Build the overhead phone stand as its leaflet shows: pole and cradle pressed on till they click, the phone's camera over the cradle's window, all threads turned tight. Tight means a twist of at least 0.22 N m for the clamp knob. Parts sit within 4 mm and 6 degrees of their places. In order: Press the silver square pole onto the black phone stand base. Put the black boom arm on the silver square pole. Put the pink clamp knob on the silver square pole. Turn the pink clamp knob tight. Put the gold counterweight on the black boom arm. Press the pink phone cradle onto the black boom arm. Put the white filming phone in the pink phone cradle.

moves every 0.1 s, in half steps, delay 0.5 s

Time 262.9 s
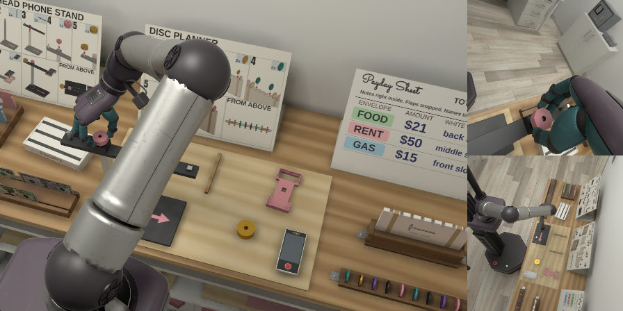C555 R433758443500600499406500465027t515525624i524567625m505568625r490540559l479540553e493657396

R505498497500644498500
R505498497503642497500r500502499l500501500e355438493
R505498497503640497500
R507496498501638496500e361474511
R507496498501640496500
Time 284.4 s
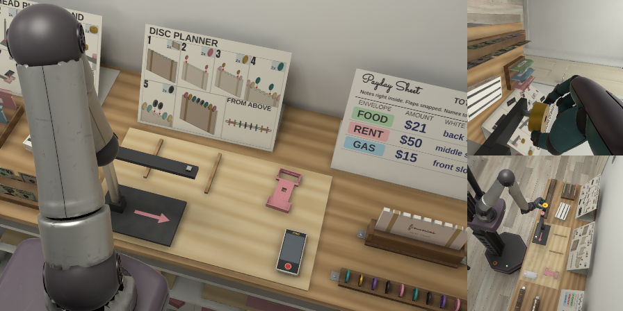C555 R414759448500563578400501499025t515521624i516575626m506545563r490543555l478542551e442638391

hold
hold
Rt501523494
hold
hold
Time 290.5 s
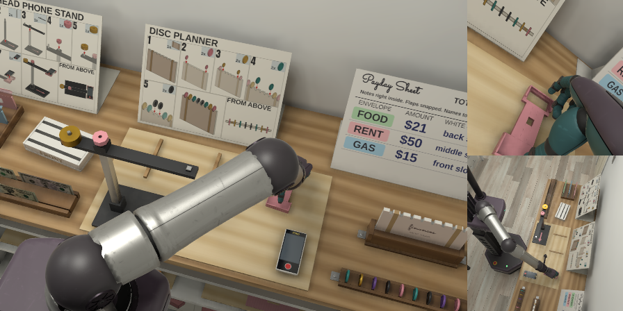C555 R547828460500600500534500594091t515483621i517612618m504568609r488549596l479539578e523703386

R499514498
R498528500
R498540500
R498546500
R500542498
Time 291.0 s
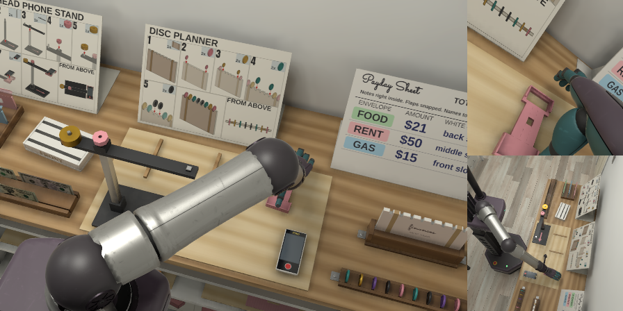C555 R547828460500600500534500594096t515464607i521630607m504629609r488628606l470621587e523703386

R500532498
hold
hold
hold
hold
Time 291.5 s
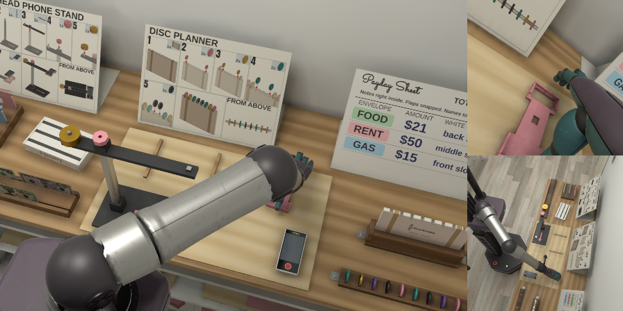C555 R547834460500600500534500594096t515464607i521629608m504629609r488630605l469625584e523710386

hold
hold
R496498499
hold
R496498501
hold
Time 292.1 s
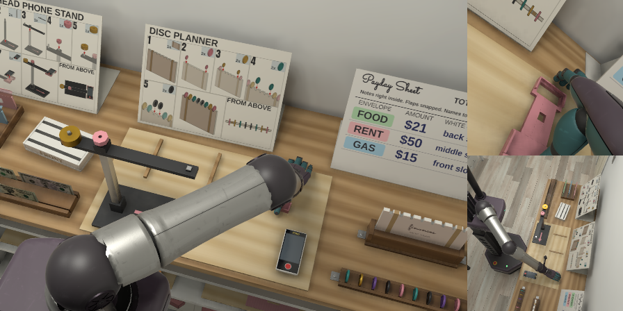C555 R547838460500600500534500594096t515464607i521629608m504629609r488630605l469625584e523714385

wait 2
Rt500504504i501495505m500495505r500494505l502495506
Rt500512510i501489510m500488510r500488510l503490511
Rt500512509i500488509m500488509r500488510l502489511
Rt500509506i500488508m500488508r500488508l501490509
Rt500502501i500499499m500503497r500497501l500499501
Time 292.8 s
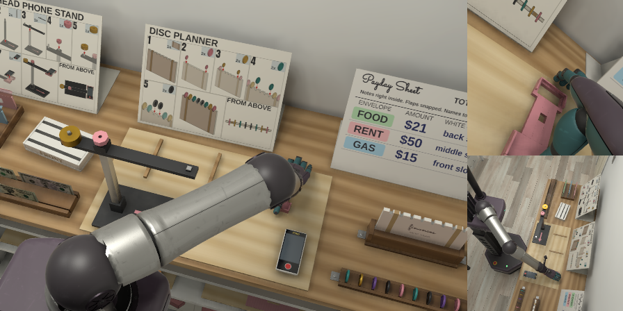C555 R547838460500600500534500594096t515464607i521629608m504629609r488630605l469625584e523714386

Rt500501499m500504496r500500499
Rt499502500i500497501m500500499r500499500l500500499
Rt499506503i500495503m500496502r500499500l500497502
Rt498504502i500493504
R499498498t499506503i500491504m500496502r500498501l500498502
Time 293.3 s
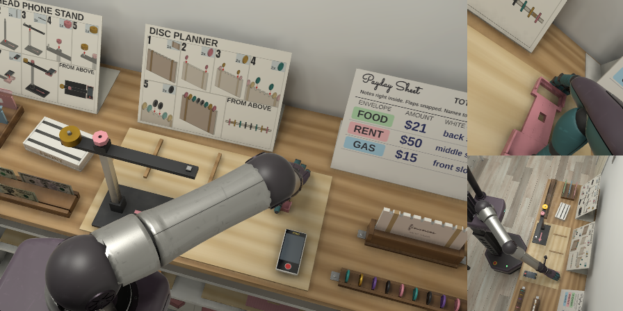C555 R547838461500600500534500594096t515472614i521618617m504618619r488617616l472612597e523714386

R499496498t499508503i500491504l500498502
R499494498t499508504m500496502
R499490498t499508504i500490505r500497501
R499478498
R494460499t499510504i499489505m500495502r500496502
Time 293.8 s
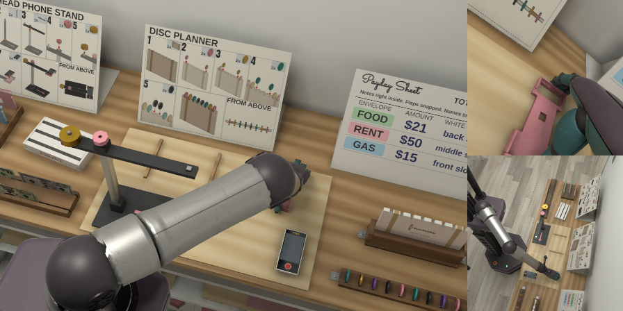C555 R547838460500600500534500594096t515475615i521619616m504618617r488618615l472611597e523714386

R487428495
R476398490498498500500
R462378480496498499500
R451370474494498501500
R442370467494498501500t497509503i500488505r501495502
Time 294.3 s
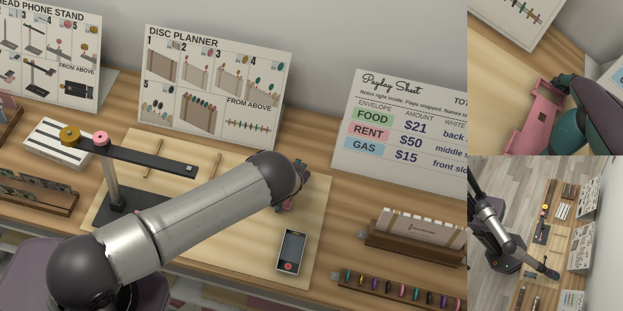C555 R547836460500600500534500594096t516476617i522618617m504618618r488618615l472609599e523712386

R437372464494498501500
R432374459492498500500
R428376458
R427378453494498501500
R423382452494496501500
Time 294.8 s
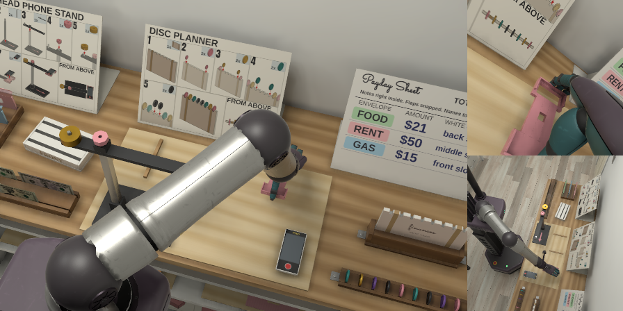C555 R541815457500600498533501594096t516477617i521618617m504618619r488618615l472609599e518689390

R422384448
R418388447
R414392446498498501500t496508503
R409398445500496502500
R398408444502496500500
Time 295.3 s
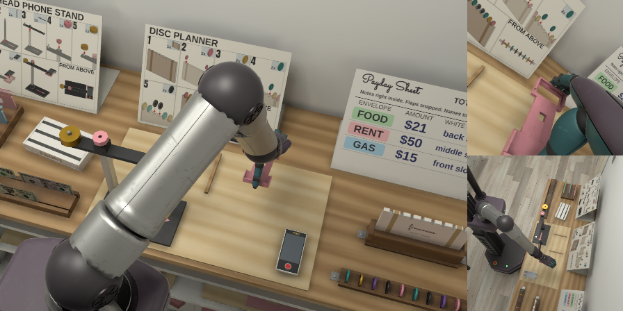C555 R527790449501600495532505595096t516477617i521618617m504618619r488618615l472609599e505661389

R390420444504496501500
R381440448506496501500
R380460454508496502500t499508502r500494502
R398488465507496504500
R426506476e441492514
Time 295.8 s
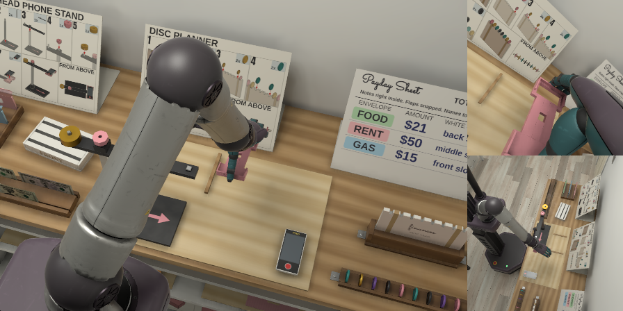C555 R510767439501600494530506595096t514476617i522618617m504618619r488618615l472609599e489639377

R458512486504498501500e467500519
Rt496506502i499487505m501495501e482502514
hold
hold
R501498496500500502500
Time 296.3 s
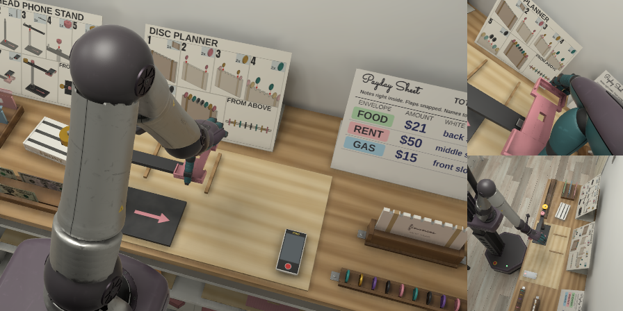C555 R488758430500600498528501596096t516477617i521618617m504618619r488618615l472609599e469627369

hold
hold
hold
hold
hold
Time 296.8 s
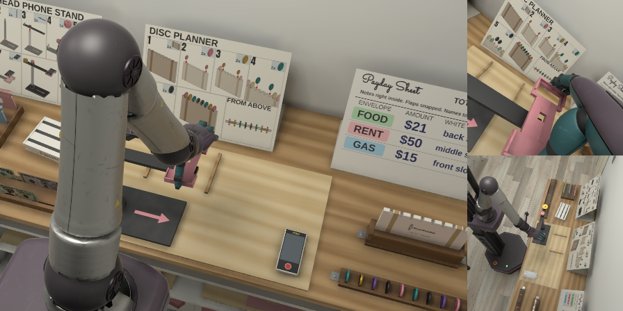C555 R484760429500600500527500596096t515477617i521618617m504618619r488618615l472609599e465627371

hold
R501500496
hold
hold
Rt496506502i500487505r501493503
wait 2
R503512495503500505500
R505524495506502510500
R505530495
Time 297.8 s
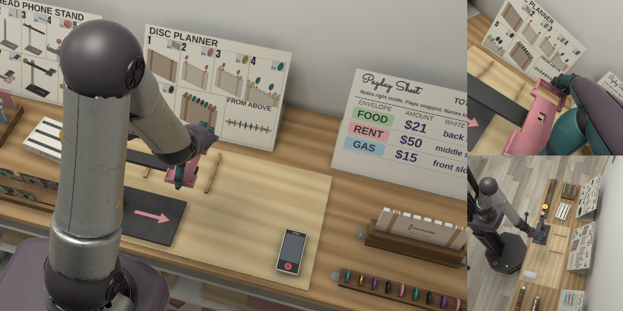C555 R484760429499600499527501596096t515477617i521618617m504618618r488618615l472609599e466627371

R505526495
R501520496501500502500t498506502r500492503
R501514496
R499512498
R500510498
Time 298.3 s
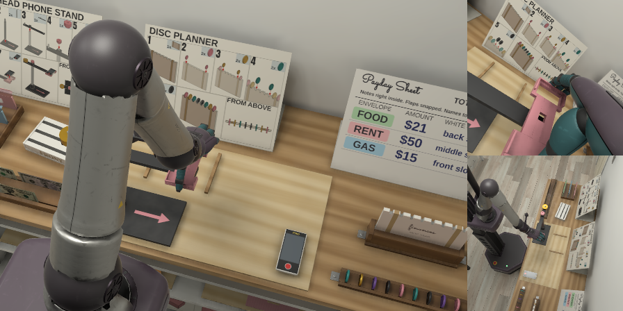C555 R484762428497600501528500596096t514477617i522618617m504618619r488617615l472609599e468628372

R500508498
hold
hold
hold
Rt497510503i499485506m500494502r500491503
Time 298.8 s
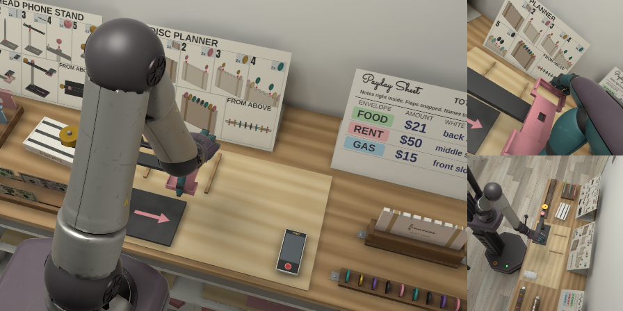C555 R485766428495600502528500596096t515476617i522618617m504618619r488617616l472609599e471630376

Rt498522507i499479507m500490503r500490504
R501504496t498529508i499475508m500488503r501489504
R501508496i499475507
R501514496t498530508r501489504
R501518496
R499522496
R499524496t501537508i499478507r500495502
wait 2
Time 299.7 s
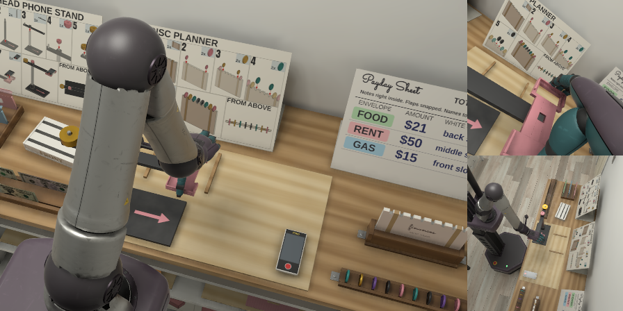C555 R485767428495600502528499596096t516476617i521617618m504616619r488616616l472609599e472631377

R501512496
R500504498
R500496498
R500490498
hold
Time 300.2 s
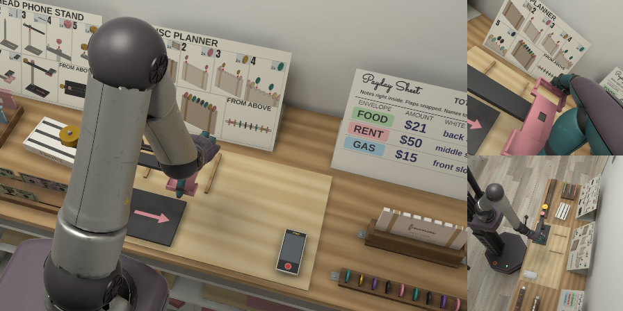C555 R485768428495600502527499596096t517477617i521618617m504617619r488617616l472609599e472632379

hold
R501494496
hold
hold
Rt502530508i499483506m500491502r500495502
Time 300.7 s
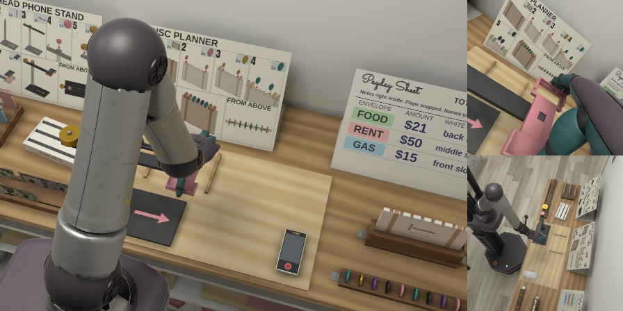C555 R485767428495600502527500596096t517478617i521618617m504617619r488617616l472609599e472631377

R500496498500500500500t499509504i500494503m500497501r500498501
Rt497499499i500501499m500501499r500501499l500501499
Rt504497498i500503498m500503498r500503498l500503497
R500496498500498500500t505495497i500505496m500505496r500504497l500505496
R500494498t499490492i500508492m500508493r500509492l499511490
R500482498500500500500t495493493i499506494r500508493
R500468498t495497496i499503497r500505496l499508492
R503460497499498496500m500501499
R509462496498490489500
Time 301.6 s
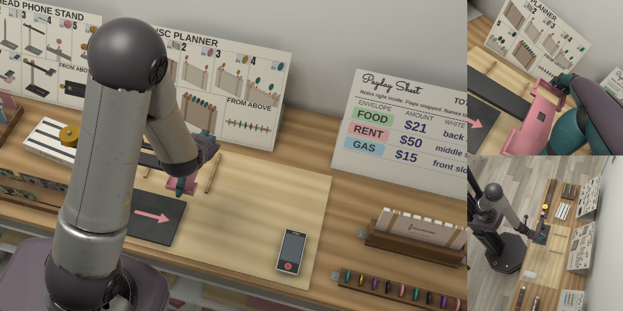C555 R485767428495600502527500596096t518475616i522620616m504619618r488619614l472610598e472631377

R528472496501480480500
R550482498504472474500
R573500497509468471500
R588518495513464470500
R597538491515462473500
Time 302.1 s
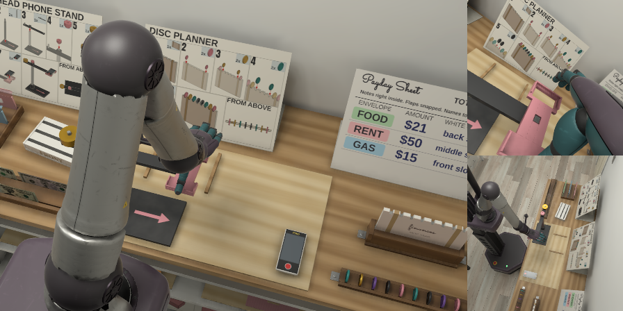C555 R485762428496600502527500596096t516467609i521627609m504627611r488628607l470622587e471628372

R600554487515460473500
R599568483514460475500e595572556
R595578480514460475500
R591584475513460474500
R583588473511460474500
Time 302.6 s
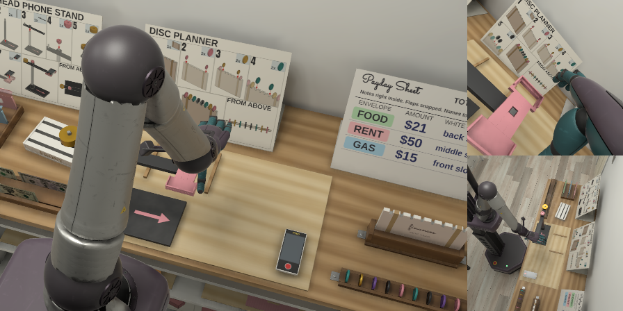C555 R496760428512599506508493599096t516467609i521627610m504627611r488628608l470623586e473628371

R577590470511460474500
R570592468509458473500
R566592467509458473500
R560590465509460471500
R556586464509460471500
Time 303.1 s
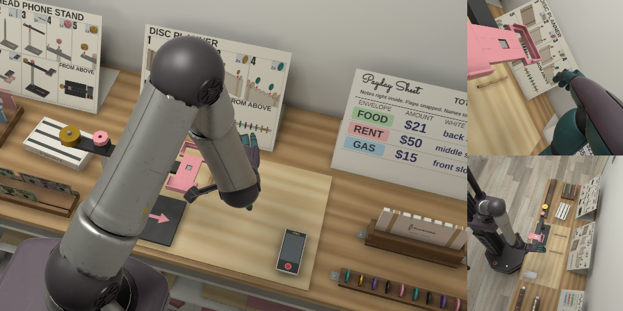C555 R516773427526594521477485596096t516467609i521627610m504627611r488628608l470623586e492643381

R552582465509460473500
R549578467511460474500
R545576466511460474500
R541574467513458474500
R539574468514458477500
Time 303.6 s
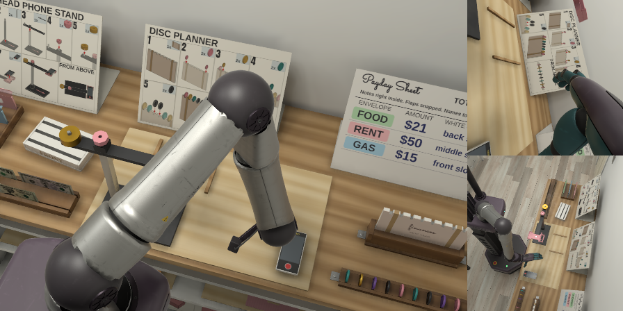C555 R532792421535586536447486584096t516467609i521627610m504627611r488628608l470623586e510664386

R536572472515458479500
R531570475515458481500
R526566478516458483500
R521562482516458485500
R514552487515466489500
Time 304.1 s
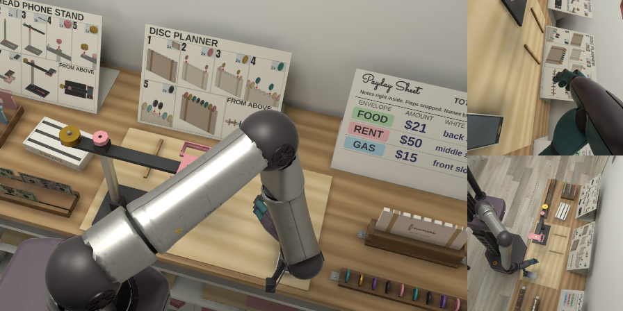C555 R542808415537576553424493564096t516467609i521627610m504627611r488628608l470623586e521685384

R506540491512474495500
R501524494507484498500
hold
hold
hold
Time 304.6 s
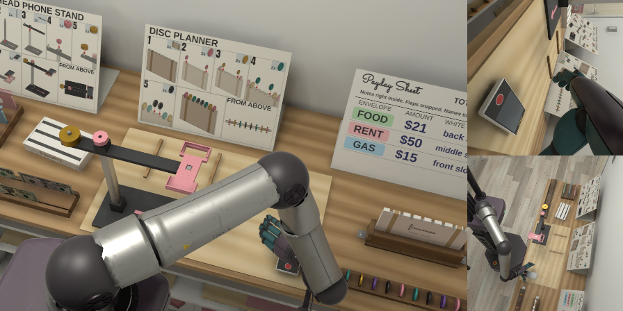C555 R549822411528565571407498538096t516467609i521627610m504627611r488628608l470623586e527706379

hold
hold
hold
hold
R496498501
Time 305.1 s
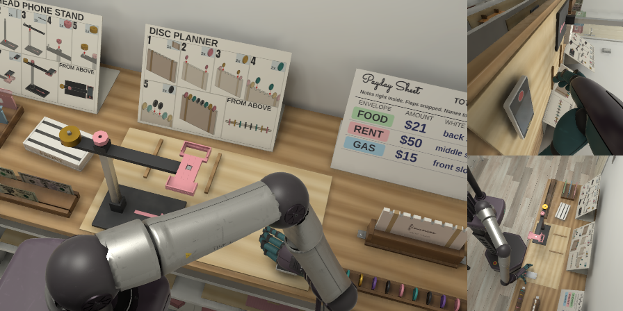C555 R549827411520560577403499526096t516467609i521627610m504627611r488628608l470623586e528715377

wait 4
Ri500499502m500499501
Rt499504504i498494505m499480506r499491504l500498502
Rt502510508i496487510m500444499r499459508l501482514
Rt501516511i495482511m501429478r501422485l506441516
Rt500516510i496485509m502441459r502427463l508422487
Rt501511506r500457453l507439460
Rr500488474l503475459
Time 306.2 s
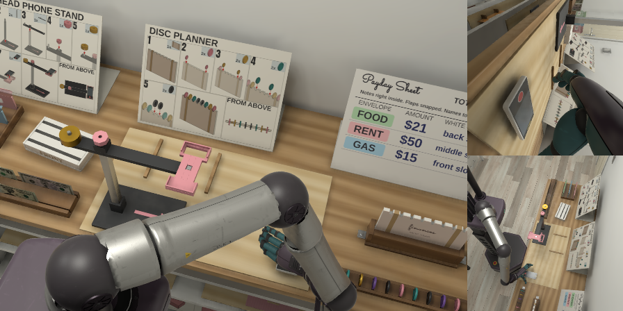C555 R549827411520560577403499526096t516467610i521626611m504626612r488627608l470623586e528715377

Rt499502501m501498494r501498488l501496482
Rr501500495l501500495
R498502500t498512502i500485502l500500497
R497510497500500498500t499515501
R497518497t500513503i500487503m500500499r500500499l500500498
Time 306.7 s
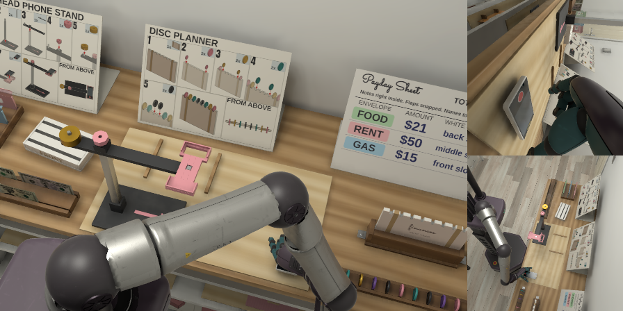C555 R549827411520560577403499526075t517486623i515607623m506545578r489541573l478539572e528715377

R495522497t500502500i500497500m499500500
R496524499500500498500t500506500i500493500m500499500
R496524499t501522499i502478498m500500498r500500498l501501498
R498526500t500499499i500502499m501500500r500500501l501500500
R499524498t500495499m500500501r500500501l500500501
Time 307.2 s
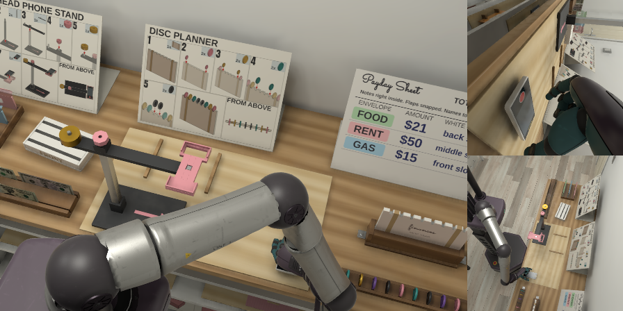C555 R549828411520560577403499526053t515500625i515592626m506544574r490540566l478539560e528716377

R499520498
Ri500505500
hold
Rt500499500
hold
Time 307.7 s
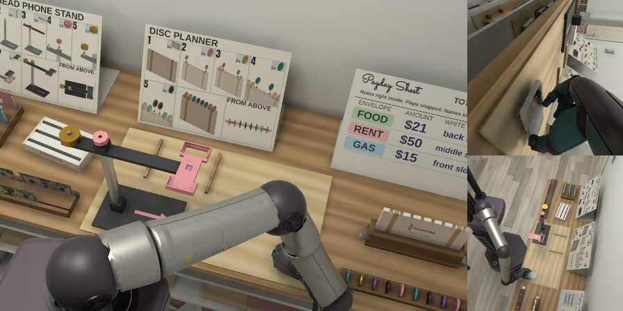C555 R549833411521560577403500526038t515510625i516582626m507544573r490540565l479539559e528720376

hold
Rt500505500i500496500
hold
Rt500505500i500496500
Rt500504500i500496500
Rt500504500i500496500
Rt500504500i500496500
Rt500504500i500496500
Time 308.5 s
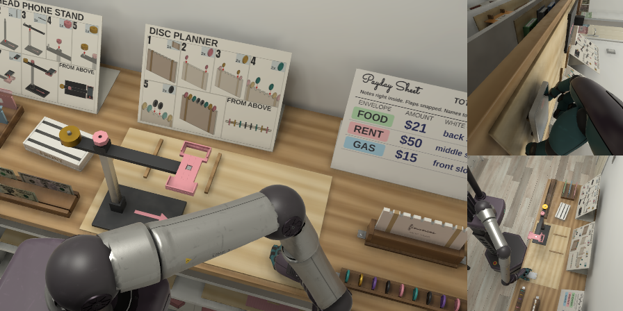C555 R549835411521560577403500526049t515503624i515590626m506543574r490540566l478539560e527723375

Rt500504500i500496500
Ri499500500
Rt500503500i500496500
Rt501512499i501486499m500500497r500500498l501501498
Rt501520497i502477497r500500497
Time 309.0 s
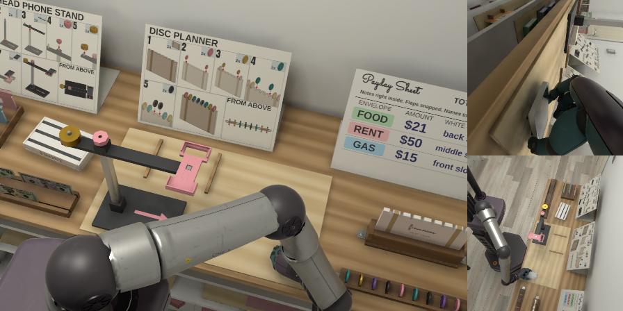C555 R549835411521560577403500526038t515511624i515584626m506543574r490540566l478539560e527723375

R498496500t501522496i502477496m500500497l501500497
R498480500t501524495i502476495m500500497r500500497l501500497
R496458499m500500497r500500497
R489422501t501524496m500500497r500500497l500500498
R479392503500500502500m500500497r500500497l500500498
R464372505499500504500
R449366506501500506500i503477496m500500497r500501497l500501498e481364528
R438366508501500506500e474366522
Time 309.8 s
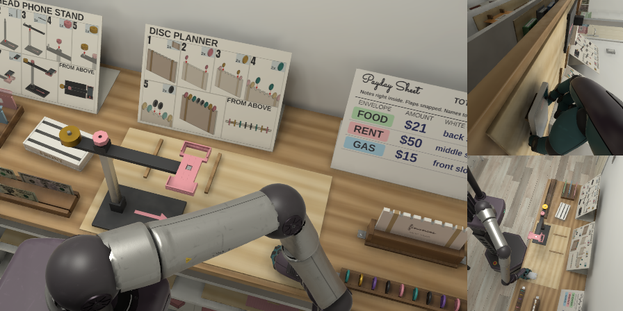C555 R549834411521560577404500526033t515513624i515580625m506543570r490540562l479540556e527722375

R434368509502500507500m500500497l500501498
R429370511502500507500
R427372511501500506500m500501498r499501499l500501499
R423374512501500506500
R421376513501500506500
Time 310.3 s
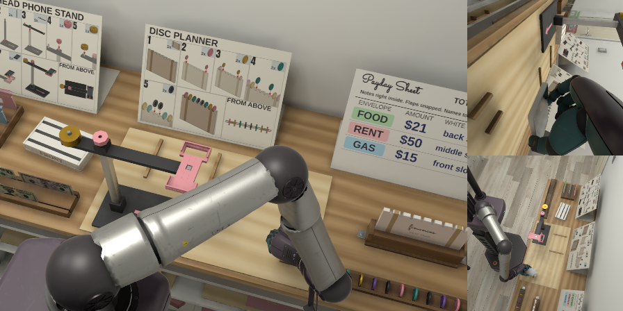C555 R543812411520561577404498527034t515513624i515580625m506543566r490541558l479540553e526701381

R416378514m500501500r500502499
R414382516501498504500
R406388520
R401396525500500500500
R390412531501500496500
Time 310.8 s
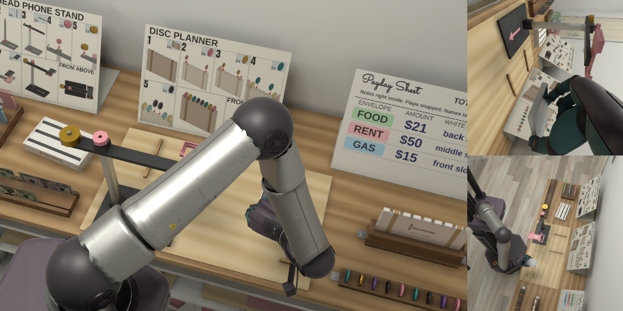C555 R528785414518561577404494527034t515513624i516580625m506544563r490542557l478542551e517675384

R380430534500500492500
R373462539500500490500
R375490541500500490500
R397516532500500492500
R429528520499500494500
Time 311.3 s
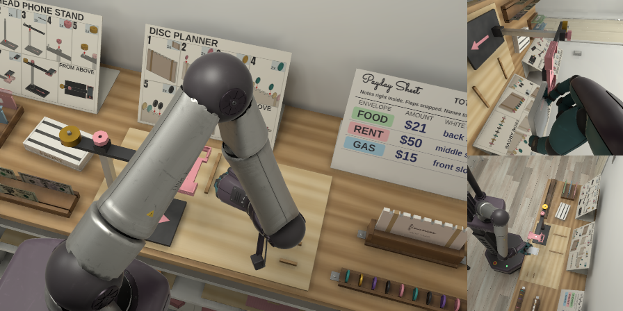C555 R510763418517561577404493528035t515513624i516580625m506545563r490543556l478542551e500651383

R463524507
hold
R494504499
hold
hold
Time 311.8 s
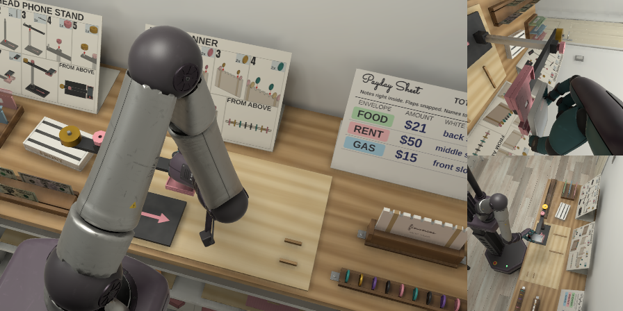C555 R487758426522560577404499528035t515513624i516580625m506545563r490543556l478542551e483639383

hold
Rt502525496l500500499
hold
R503498497
hold
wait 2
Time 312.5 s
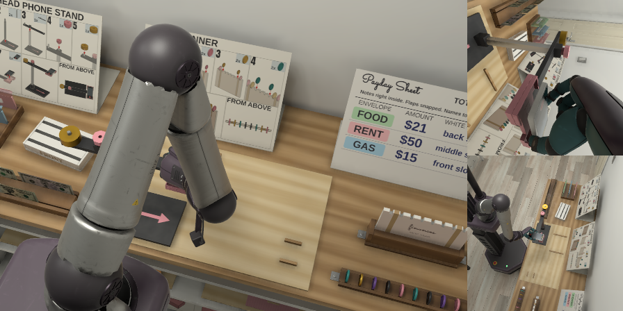C555 R483761427522560577404500528035t515513624i516580625m506545563r490543556l478542551e483641386

hold
R498506500
R498512501
R498516501
R498514500
R499512498
